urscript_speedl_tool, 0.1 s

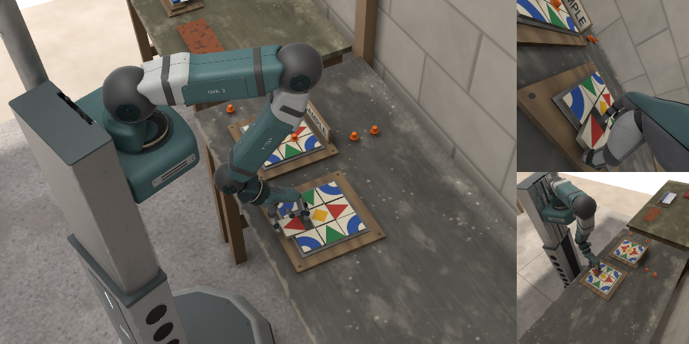R -10 1302 970, 20 95 -26, 92 -9 39, 42, tips 15 8 124, 15 86 125, 6 44 72. Base. Camera 1340, -6 75 66, 100 7 0

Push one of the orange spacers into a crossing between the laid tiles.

speedl(in_tool([0.003, 0.043, 0.007, 0.00, 0.00, 0.00]), a=5)
rq_move(143)
set_thumb([0.000, 0.000, 0.000])
set_index([0.000, 0.000, 0.000])
set_middle([0.000, 0.000, 0.000])
set_base([0.000, 0.000, 0.00])
